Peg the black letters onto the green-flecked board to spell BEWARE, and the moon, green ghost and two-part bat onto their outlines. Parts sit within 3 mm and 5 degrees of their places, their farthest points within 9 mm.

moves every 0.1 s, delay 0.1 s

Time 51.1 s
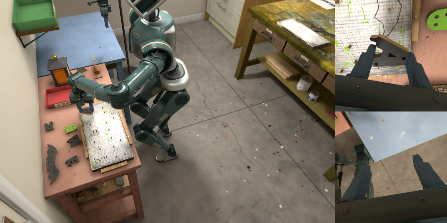C548 R399703631500600500480500598071e462631668 L397740465499600499401499489050e455668421

L551510486500486500500e549507487
L545511488500487499500
L534510491500490499500
L522508494500494500500
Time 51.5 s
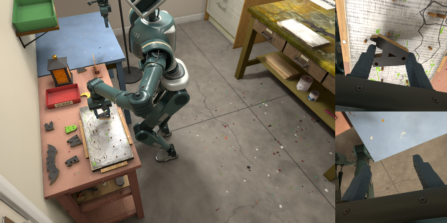C548 R399703631500600500480500598071e462630668 L419744459499600499405499468050e477672415

L510504497
L503501499
hold
hold
L500503499500500499500
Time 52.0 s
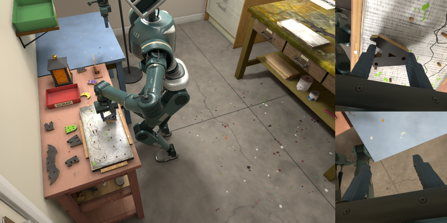C548 R399703631500600500480500598071e462630668 L425746458499600499407499463050e484673415

L501505499
L501505499
L500505500
L500506500
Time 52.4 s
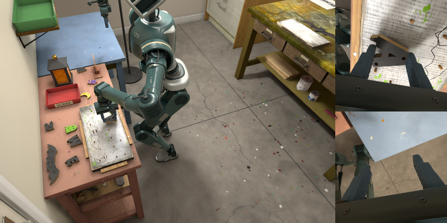C548 R399703631500600500480500598071e462630668 L425747457500600499407500463050e483674415

L500507500
L500509500
L500513499499500500500
L500517499
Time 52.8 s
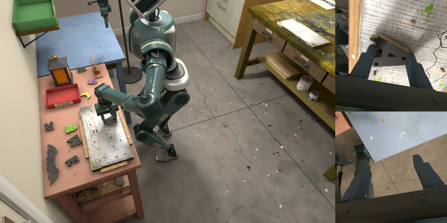C548 R399703631500600500480500598071e462630668 L425750458500600500407500463050e482674415

L500517499
L501518499
L501516499
L499501499500500500500
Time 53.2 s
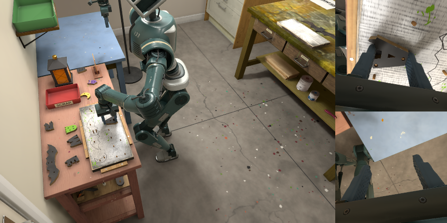C548 R399703632499600500480500598071e462630668 L425752458499600499407499464049e482674415

hold
hold
hold
hold
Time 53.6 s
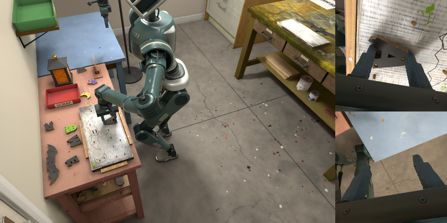C548 R399703631500600500480500598071e462631668 L424752457499600499407499464049e482675415

L500501500500500500510
hold
hold
hold
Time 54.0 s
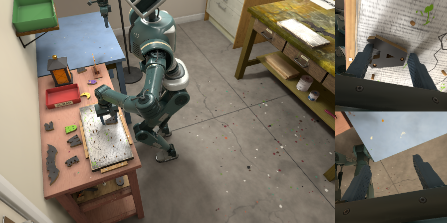C548 R399703631500600500480500598071e462630668 L424752457499600499407499464059e482675415

L500497500
L500490500
L499487501
L498492505
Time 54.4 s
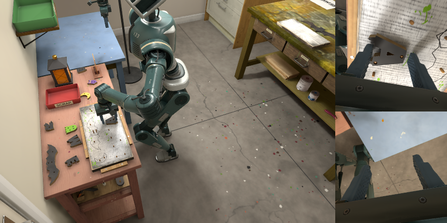C548 R399703631500600500480500598071e462630668 L424749457499600499407499464059e482674415

L498498507
hold
L500500501
L500500500500500500460
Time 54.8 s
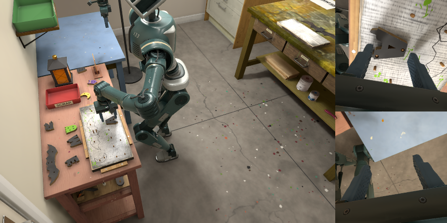C548 R399703631500600500480500598071e462630668 L424748459499600499407499464059e481674415

L500500500500500500460
L500500500500500500460
L500500500500500500462
hold
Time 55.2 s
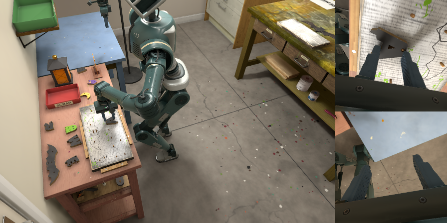C548 R399703631500600500480500598071e462630668 L424748459499600499407499464031e481674415

hold
hold
hold
hold
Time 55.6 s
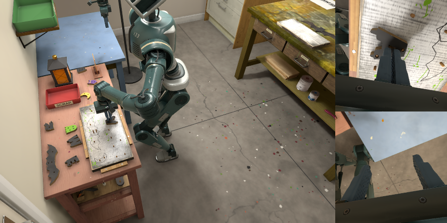C548 R399703631500600500480500598071e462630668 L424748459499600499407499464003e481674415

L500503500
L500507500
L500509500
L500510500
L500514500
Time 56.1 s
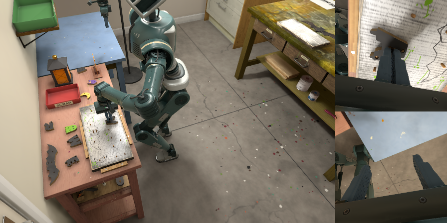C548 R399703631500600500480500598071e462630668 L424749459499600499407499464004e480674415

L500517500
hold
L501518500
hold
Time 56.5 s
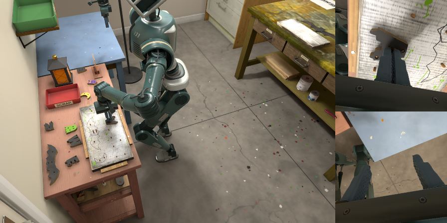C548 R399703632499600500480500598071e462630668 L424749459499600498407499464004e480674415

hold
L501509500
L501502500
L501495500
L499489503500500501540
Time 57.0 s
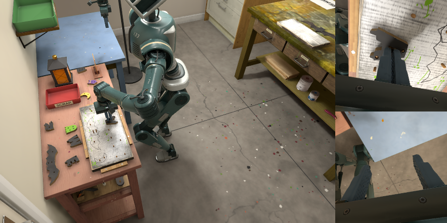C548 R399703631500600500480500598071e462631668 L424749459500600499407500464003e480674415

L490488516501500501540
L481490531502499501540e463490506
L474492543503498501540e450489510
L471491549504497502540e447492515
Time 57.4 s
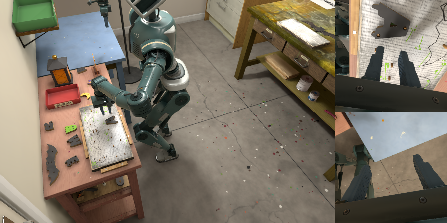C548 R399703631500600500480500598071e462630668 L418744468499600501407499463030e473672416

L470493553504497502540e444494521
L469494553504498502534e446495525
L469496553504498502500e449498529
L469497553504497502500e453499532
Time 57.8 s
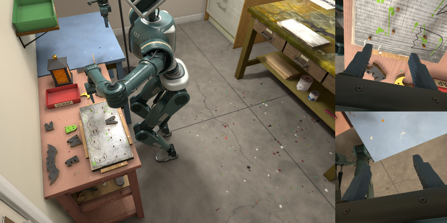C548 R399703631500600500480500598071e462630668 L405741491496600506408499460066e449669425

L469498553505497502500e457501535
L469499553505498503500e462503536
L469500553504498503500e464505540
L469500552504498502500e468506541
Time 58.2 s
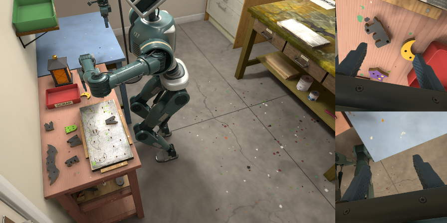C548 R399703631500600500480500598071e462630668 L391741514493599512410499456078e429669440

L469500553504498502500e471506544
L470502552504497502500e475507545
L469504552504497502500
L468507552504498502500
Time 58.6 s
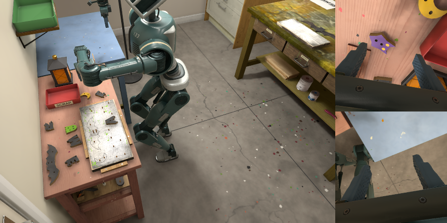C548 R399703631500600500480500598071e462631668 L380741535490598516412499453078e416672459

L469510551504498503500
L469513549504498503500
L471515547504498502500
L473516544504498502500
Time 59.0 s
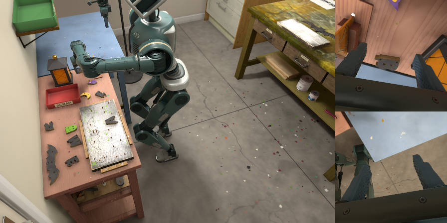C548 R399703631500600500480500598071e462631668 L365746560487597522414500450078e410678482

L479514533503498502500
L485510520
L492505508
hold
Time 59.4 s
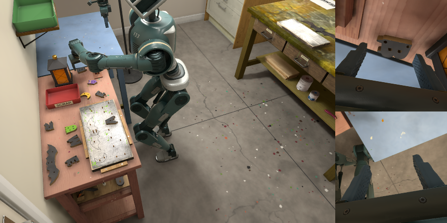C548 R399703631500600500480500598071e462631668 L357751573485596525415501448078e410684500

L499501499
hold
L499502499
L499507498501499501500
L499512497501498501500
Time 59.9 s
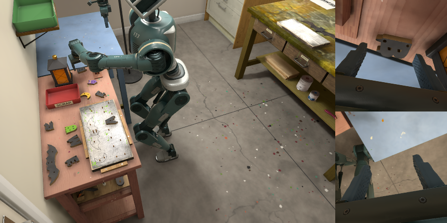C548 R399703631500600500480500598071e462631668 L357751573485596525415500448078e410685501

L499514498
L499512499
L500507500
hold
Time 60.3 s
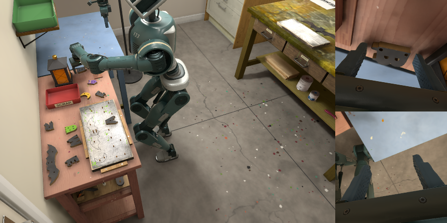C548 R399703631500600500480500598071e462631668 L357756572484595526416500446078e411688500

hold
L500500500500500500460
L500500500500500500460
L500500500500500500460
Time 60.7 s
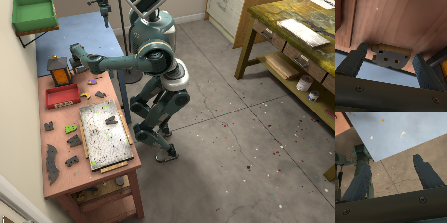C548 R399703631500600500480500598071e462631668 L357757572484595526416500446073e411688501

L500500500500500500460
L500500500500500500490
L500500500500500500490
L500500500500500500490
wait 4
L500491500
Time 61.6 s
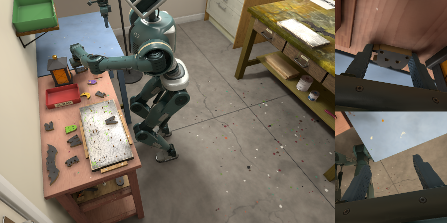C548 R399703631500600500480500598071e462631668 L357757572484595526416500446060e411688501

L502482497
L509481483
L517486467500501500500
L523488455
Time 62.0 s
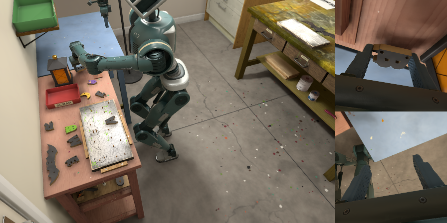C548 R399703631500600500480500598071e462631668 L359750567483595526416499446060e410684495

L527488449500502499500
L529489446
L530490446499502499500
L530492445499502500500e523486444
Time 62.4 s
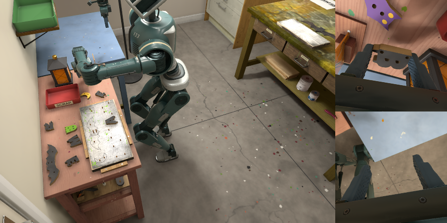C548 R399703631500600500480500598071e462631668 L371745545484595526414500448060e413679469

L529494445
L529495445500502499500
L530497445
L530498444500502500500
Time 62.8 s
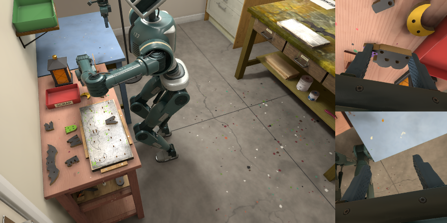C548 R399703631500600500480500598071e462631668 L384742522485595527413500451060e425674446

L530499444500502500500
L530500444499502499500e552498461
L529501444499502499500e556497467
L529501445500502500500e560499471
